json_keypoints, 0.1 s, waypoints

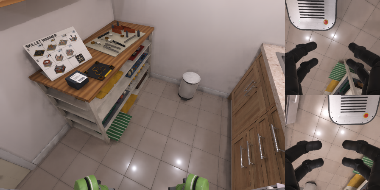R 171 -190 820, 1 0 -100, 0 100 0, 34, tips 19 -25 130, 18 25 131, -18 25 131, -18 -25 130. L 166 192 826, 0 0 -100, 0 100 0, 59, tips 18 38 147, 18 -38 147, -18 -38 147, -18 38 147. Base. Head 0 49. Camera 107 0 1637, 66 0 -75, 0 -100 0
{"right": {"points": [170.5, -190.1, 939.6, 171.3, -217.2, 819.7, 171.2, -163.6, 819.5], "thumb": [18.8, -24.8, 130.4], "index": [18.4, 24.7, 130.6], "middle": [-18.4, 25.0, 130.9], "ring": [-18.4, -24.8, 130.4]}, "left": {"points": [165.5, 192.6, 945.9, 165.8, 231.9, 825.9, 165.7, 152.8, 826.0], "thumb": [18.4, 37.6, 146.7], "index": [18.4, -37.5, 146.7], "middle": [-18.4, -37.5, 146.7], "ring": [-18.4, 37.6, 146.7]}, "base": [0.0, 0.0, 0.000], "head": [-0.001, 0.851]}

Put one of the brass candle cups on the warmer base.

{"right": {"points": [170.1, -190.2, 939.7, 170.8, -217.3, 819.8, 170.8, -163.7, 819.7], "index": [18.4, 25.1, 129.7], "ring": [-18.4, -24.7, 130.4]}, "left": {"points": [164.3, 191.8, 945.9, 165.9, 232.0, 826.0, 166.0, 152.4, 825.8], "thumb": [18.4, 37.3, 147.0], "index": [18.4, -37.9, 146.7], "middle": [-18.4, -37.9, 146.7], "ring": [-18.4, 37.9, 146.7]}, "base": [54.3, -34.2, 0.128], "head": [-0.003, 0.851]}
